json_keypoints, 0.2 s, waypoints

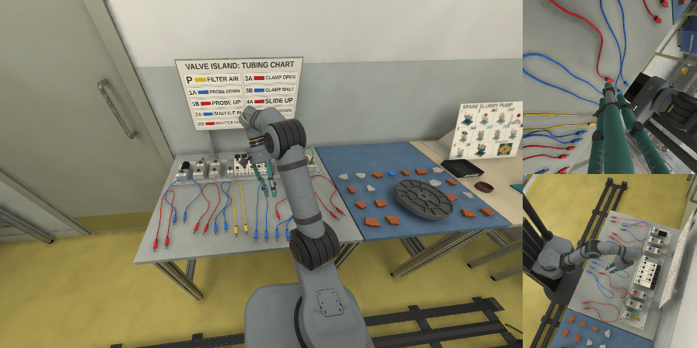R 472 81 88, -49 -22 -84, -5 -96 28, 28. Base. Head -5 44. Camera 22 162 632, 72 -6 -69, -9 -100 0
{"arm": {"points": [530.8, 107.9, 188.8, 472.8, 104.2, 81.2, 470.5, 58.6, 94.4]}, "base": [0.0, 0.0, 0.000], "head": [-0.086, 0.767]}

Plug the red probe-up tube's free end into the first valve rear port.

{"arm": {"points": [529.4, 112.3, 180.2, 467.5, 106.6, 74.8, 466.2, 61.1, 88.8]}}
